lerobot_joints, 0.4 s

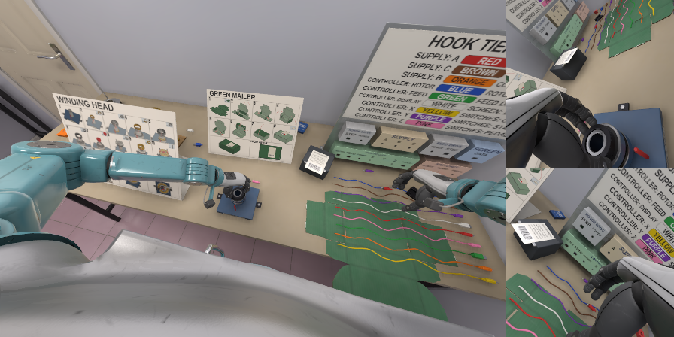R joints 72 82 -90 125 43 -51 60, 420 -352 221, 0 0 -100, 100 0 0, 57, tips 15 11 124, 24 83 125, 6 83 125. L joints 55 52 -94 111 34 -35 31, 384 149 79, 1 0 -100, -66 75 0, 45, tips 15 -18 125, 24 -78 125, 6 -78 125. Torso joints 421. Base. Head 14 55. Camera 106 17 667, 56 14 -82, 24 -97 0
{"right_j1.pos": 72.2, "right_j2.pos": 82.1, "right_j3.pos": -89.9, "right_j4.pos": 124.6, "right_j5.pos": 42.9, "right_j6.pos": -51.1, "right_j7.pos": 59.9, "right_grip.pos": 60, "right_thumb_x.pos": 14.5, "right_thumb_y.pos": 10.9, "right_thumb_z.pos": 124.2, "right_index_x.pos": 24.0, "right_index_y.pos": 83.3, "right_index_z.pos": 125.1, "right_middle_x.pos": 6.3, "right_middle_y.pos": 83.1, "right_middle_z.pos": 125.0, "left_j1.pos": 55.1, "left_j2.pos": 51.8, "left_j3.pos": -93.7, "left_j4.pos": 110.9, "left_j5.pos": 34.0, "left_j6.pos": -34.9, "left_j7.pos": 31.4, "left_grip.pos": 47, "left_thumb_x.pos": 14.9, "left_thumb_y.pos": -17.7, "left_thumb_z.pos": 124.5, "left_index_x.pos": 24.0, "left_index_y.pos": -78.4, "left_index_z.pos": 125.1, "left_middle_x.pos": 5.9, "left_middle_y.pos": -77.7, "left_middle_z.pos": 125.1, "t1.pos": 421.2, "forward.pos": 0.0, "left.pos": 0.0, "turn_left.pos": 0.0, "pan.pos": 14.0, "tilt.pos": 54.8}

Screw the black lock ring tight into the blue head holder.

{"right_j1.pos": 72.1, "right_j2.pos": 82.0, "right_j3.pos": -90.0, "right_j4.pos": 124.4, "right_j5.pos": 42.9, "right_j6.pos": -51.0, "right_j7.pos": 59.8, "right_grip.pos": 60, "right_thumb_x.pos": 14.7, "right_thumb_y.pos": 10.6, "right_thumb_z.pos": 124.2, "right_index_x.pos": 23.9, "right_index_y.pos": 84.0, "right_index_z.pos": 125.5, "right_middle_x.pos": 6.3, "right_middle_y.pos": 84.0, "right_middle_z.pos": 125.0, "left_j1.pos": 37.3, "left_j2.pos": 43.5, "left_j3.pos": -77.7, "left_j4.pos": 117.0, "left_j5.pos": 6.8, "left_j6.pos": -70.6, "left_j7.pos": 74.3, "left_grip.pos": 46, "left_thumb_x.pos": 14.6, "left_thumb_y.pos": -18.1, "left_thumb_z.pos": 124.5, "left_index_x.pos": 24.0, "left_index_y.pos": -74.5, "left_index_z.pos": 125.1, "left_middle_x.pos": 6.9, "left_middle_y.pos": -79.4, "left_middle_z.pos": 125.2, "t1.pos": 421.8, "forward.pos": 0.0, "left.pos": 0.2, "turn_left.pos": 0.0, "pan.pos": 14.0, "tilt.pos": 54.8}
